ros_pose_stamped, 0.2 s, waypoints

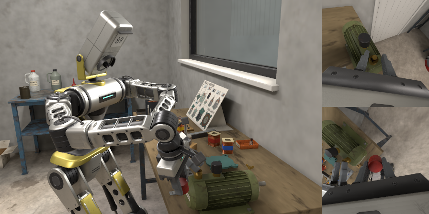R 573 -304 181, 6 35 -93, -2 -94 -35, 35. L 567 -141 165, 78 0 -63, 0 -100 0, 34. Base. Camera 837 -955 584, -43 87 -24, 90 43 -3
right_pose: {position: {x: 0.5733, y: -0.3043, z: 0.1808}, orientation: {x: -0.983, y: 0.015, z: -0.027, w: 0.180}}
right_gripper: {position: 0.0348}
left_pose: {position: {x: 0.5666, y: -0.1406, z: 0.1652}, orientation: {x: -0.903, y: 0.001, z: -0.430, w: 0.001}}
left_gripper: {position: 0.0344}
base: {forward: 0.0000, left: 0.0000, turn_left: 0.000}

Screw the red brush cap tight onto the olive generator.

right_pose: {position: {x: 0.5733, y: -0.3043, z: 0.1809}, orientation: {x: -0.983, y: 0.015, z: -0.027, w: 0.180}}
right_gripper: {position: 0.0003}
left_pose: {position: {x: 0.5556, y: -0.1396, z: 0.1782}, orientation: {x: -0.903, y: 0.001, z: -0.430, w: 0.001}}
